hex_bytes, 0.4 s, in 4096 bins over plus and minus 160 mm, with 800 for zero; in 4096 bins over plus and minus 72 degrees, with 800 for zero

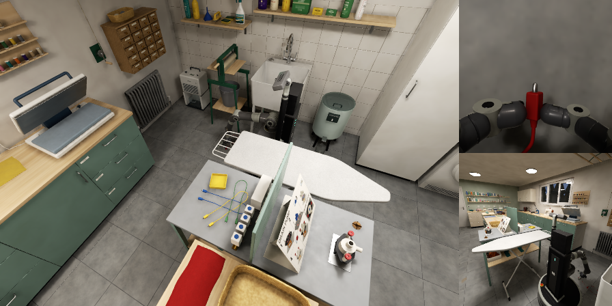R -131 2080 1888, -16 94 -31, -96 -7 29, 12, tips 0 -21 158, 30 110 169, 0 15 160, -30 111 168. Base. Camera 2134, -3 75 66, 100 4 0

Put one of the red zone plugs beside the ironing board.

83B80D7127FE839813FF28008008008008197FC8008008008007CC81E800800800
